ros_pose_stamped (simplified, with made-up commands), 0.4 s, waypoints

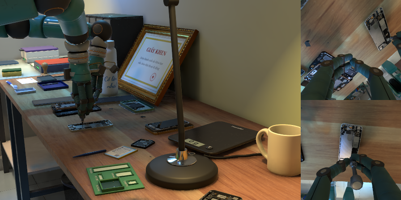R 516 -84 59, 1 0 -100, 11 -99 0, 3, tips 0 -9 145, 12 9 146, -12 13 145. L 580 46 55, -29 -12 -95, -70 -65 29, 0, tips 0 6 145, 12 -4 146, -12 -3 146. Base. Camera 172 -1256 391, 43 87 -25, 90 -45 -2
right_pose: {position: {x: 0.5164, y: -0.0844, z: 0.0589}, orientation: {x: 0.999, y: 0.054, z: 0.004, w: 0.000}}
right_gripper: {position: 0.0033}
right_thumb: {thumb_x: 0.0000, thumb_y: -0.0094, thumb_z: 0.1452}
right_index: {index_x: 0.0115, index_y: 0.0089, index_z: 0.1460}
right_middle: {middle_x: -0.0115, middle_y: 0.0130, middle_z: 0.1455}
left_pose: {position: {x: 0.5802, y: 0.0457, z: 0.0547}, orientation: {x: 0.903, y: -0.400, z: -0.108, w: 0.112}}
left_gripper: {position: 0.0000}
left_thumb: {thumb_x: 0.0000, thumb_y: 0.0057, thumb_z: 0.1451}
left_index: {index_x: 0.0115, index_y: -0.0039, index_z: 0.1462}
left_middle: {middle_x: -0.0115, middle_y: -0.0032, middle_z: 0.1463}
base: {forward: 0.0000, left: 0.0000, turn_left: 0.000}

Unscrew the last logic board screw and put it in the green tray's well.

right_pose: {position: {x: 0.5161, y: -0.0847, z: 0.0563}, orientation: {x: 0.999, y: 0.054, z: 0.003, w: 0.000}}
right_gripper: {position: 0.0000}
right_thumb: {thumb_x: 0.0000, thumb_y: 0.0110, thumb_z: 0.1347}
right_index: {index_x: 0.0115, index_y: -0.0005, index_z: 0.1420}
right_middle: {middle_x: -0.0115, middle_y: -0.0094, middle_z: 0.1350}
left_pose: {position: {x: 0.5803, y: 0.0456, z: 0.0545}, orientation: {x: 0.903, y: -0.400, z: -0.109, w: 0.112}}
left_thumb: {thumb_x: 0.0000, thumb_y: 0.0039, thumb_z: 0.1444}
left_index: {index_x: 0.0115, index_y: -0.0024, index_z: 0.1454}
left_middle: {middle_x: -0.0115, middle_y: -0.0016, middle_z: 0.1459}
base: {forward: 0.0002, left: 0.0000, turn_left: 0.000}
